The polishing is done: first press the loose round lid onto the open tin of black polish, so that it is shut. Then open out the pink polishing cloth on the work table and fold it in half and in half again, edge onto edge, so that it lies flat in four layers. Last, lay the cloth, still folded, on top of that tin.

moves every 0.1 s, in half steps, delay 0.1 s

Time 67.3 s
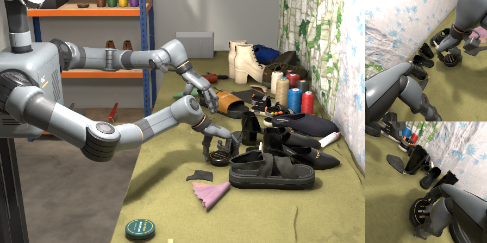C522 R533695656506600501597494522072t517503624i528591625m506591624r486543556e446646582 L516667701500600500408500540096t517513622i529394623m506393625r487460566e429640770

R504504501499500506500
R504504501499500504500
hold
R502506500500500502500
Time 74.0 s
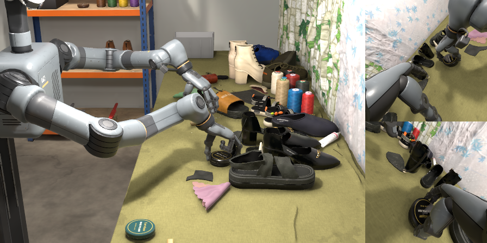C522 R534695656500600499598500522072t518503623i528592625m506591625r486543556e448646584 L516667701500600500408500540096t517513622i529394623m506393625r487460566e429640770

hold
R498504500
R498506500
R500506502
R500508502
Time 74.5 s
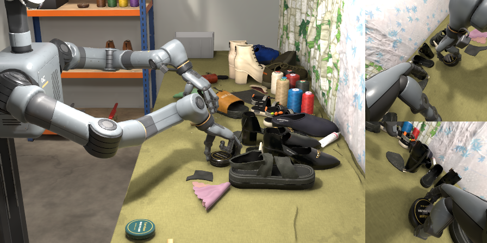C522 R534695655500600499598500522072t517503623i528592625m506591625r486543556e447646584 L516667701500600500408500540096t517513622i529394623m506393625r487460566e429640770

R498508502
R496506501
R496504501
hold
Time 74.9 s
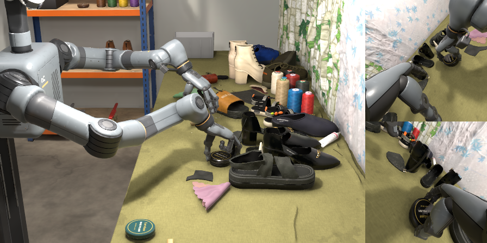C522 R533695656500600499598500522072t517503623i528592625m506591625r486543556e447646584 L516667701500600500408500540096t517513622i529394623m506393625r487460566e428640770

R494502501
R494502503
R497502504
R499500504
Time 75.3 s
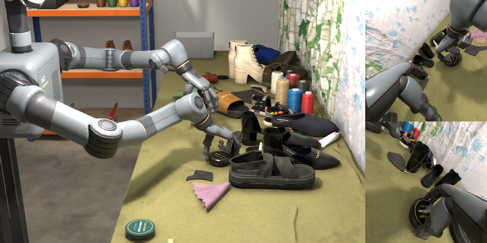C522 R533695656500600499598500522072t516503623i528592625m506591625r486543556e447646584 L516667701500600500408500540096t517513622i529394623m506393625r487460566e428640770

R499502504
R501504504
R502506502
R500506500
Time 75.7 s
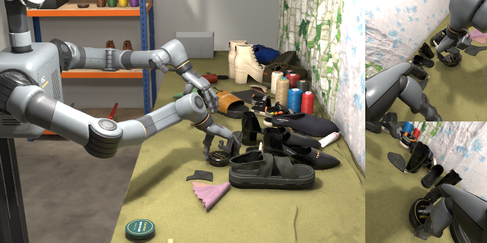C522 R533695656500600499598500522072t516503623i528591625m506591625r486543556e447646584 L516667701500600500408500540096t517513622i529394623m506393625r487460566e428640770

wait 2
R502504502
hold
R500502502
R501500504
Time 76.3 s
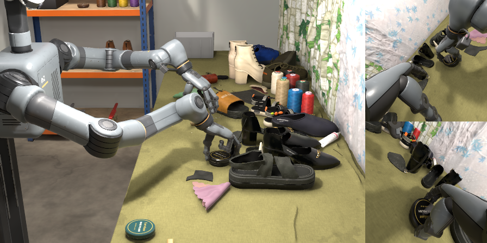C522 R533695656500600499598500522072t516503623i528591625m506591625r486543556e448646584 L516667701500600500408500540096t517513622i529394623m506393625r487460566e428640770

R503502505
hold
R502500502
R502502500
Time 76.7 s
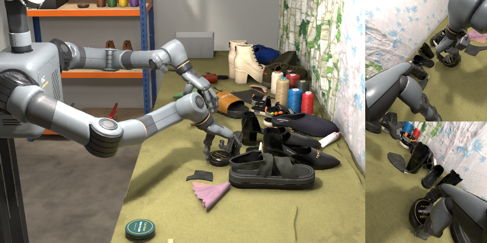C522 R533695657500600499598500522072t516503623i528591625m506591625r486543556e448646585 L516667701500600500408500540096t517513622i529394623m506393625r487460566e428640770

R502504500
R500506498
hold
R502508498
R500508498
R503504496
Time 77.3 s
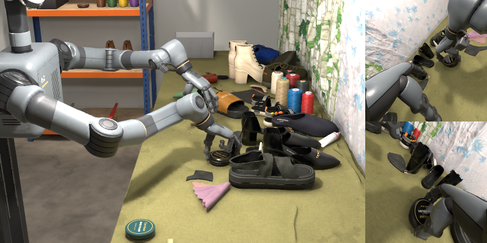C522 R533695657500600499598500522072t517503623i528591625m506591625r486543556e448646585 L516667701500600500408500540096t517513622i529394623m506393625r487460566e428640770

R505504497
hold
R503502494
R505502495
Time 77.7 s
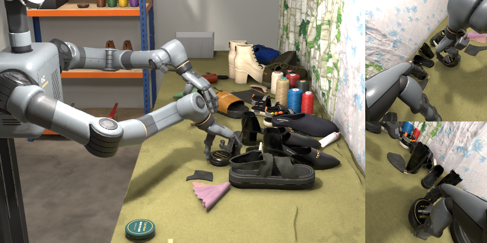C522 R534695657500600499598500522072t517503623i528591625m506591625r486543556e448646585 L516667701500600500408500540096t517513622i529394623m506393625r487460566e428640770

hold
R501500496
hold
R500504500
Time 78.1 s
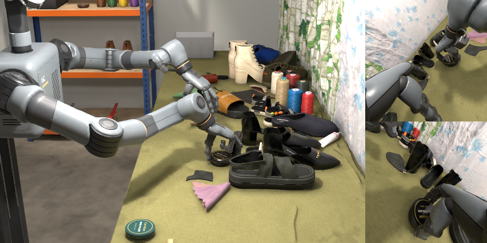C522 R534695656500600499598500522072t517503623i528591625m506591625r486543556e448646585 L516667701500600500408500540096t517513622i529394623m506393625r487460566e428640770

R500506502
hold
R498508500
R500508502
R498506500
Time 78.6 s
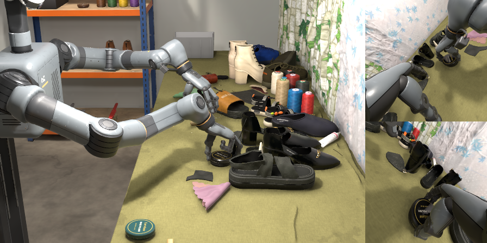C522 R534695656500600499598500522072t517503623i528591625m506591625r486543556e448646585 L516667701500600500408500540096t517513622i529394623m506393625r487460566e428640770

R496504497t503520500i500491500m499491499
hold
hold
R498502498
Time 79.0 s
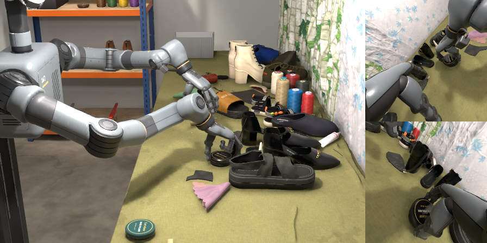C522 R534695656500600499598500522072t518503624i528592625m506591624r486543556e448646584 L516667701500600500408500540096t517513622i529394623m506393625r487460566e428640770

R496502497
R494500497
R496500497t500519500i500490501m499490499
R500504498
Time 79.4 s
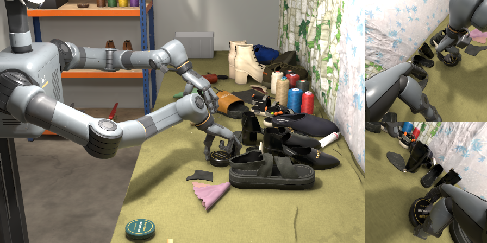C522 R533695656500600499598500522072t518503624i528592625m506591624r486543556e447646584 L516667701500600500408500540096t517513622i529394623m506393625r487460566e428640770

R502506500
R500506500
R500508498
hold
R500504500
R498504500
R498506498
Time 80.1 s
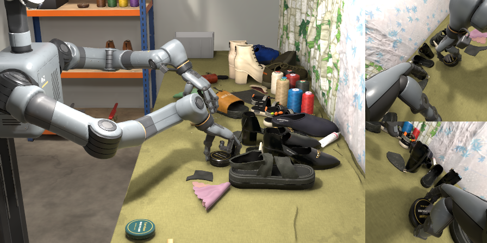C522 R533695656500600499598500522072t517503624i528591625m506591624r486543556e447646584 L516667701500600500408500540096t517513622i529394623m506393625r487460566e428640770

hold
R498508500
R500510500
R498508500
R498506502i500491501m499491500
hold
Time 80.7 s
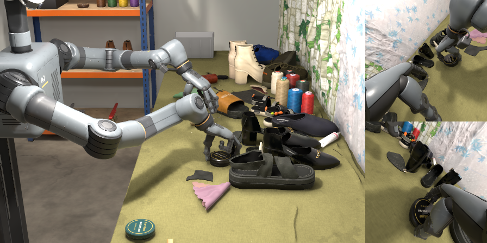C522 R533695656500600499598500522072t517503624i528592625m506591624r486543556e447646584 L516667701500600500408500540096t517513622i529394623m506393625r487460566e428640770

hold
R500508500
Ri500490500m499490499
hold
R499508504
R501504506
